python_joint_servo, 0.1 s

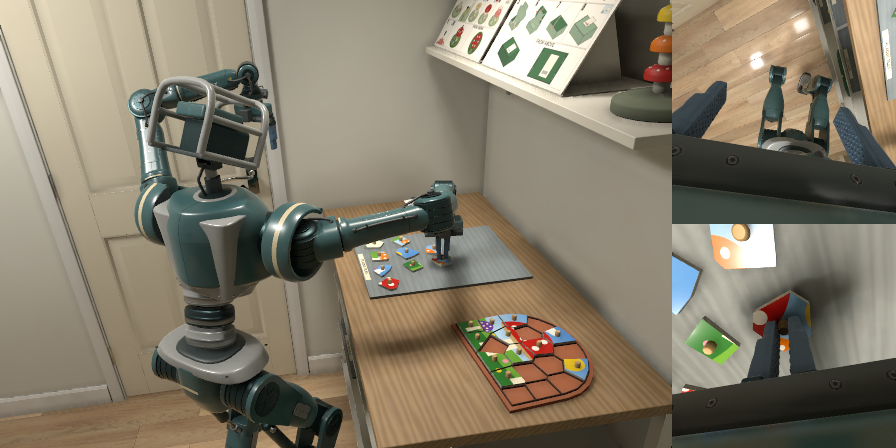R joints 100 51 -114 74 -79 77 -9, 536 -381 43, -1 -1 -100, 48 -88 0, 11. L joints 153 31 -120 90 -39 99 -131, 386 158 388, 0 0 -100, 0 -100 0, 110. Torso joints 357. Base. Camera -760 -851 834, 75 49 -44, 52 -85 -7
right.servo_j([1.743, 0.897, -1.991, 1.287, -1.386, 1.340, -0.160])
right.gripper.move(0.011)
left.servo_j([2.669, 0.535, -2.095, 1.576, -0.681, 1.732, -2.281])
left.gripper.move(0.110)
torso.move(0.357)
base.move(0.000, 0.000, 0.000)

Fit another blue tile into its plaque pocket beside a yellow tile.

right.servo_j([1.827, 0.977, -2.025, 1.352, -1.378, 1.380, -0.165])
right.gripper.move(0.000)
left.servo_j([2.668, 0.536, -2.095, 1.579, -0.682, 1.729, -2.280])
torso.move(0.358)
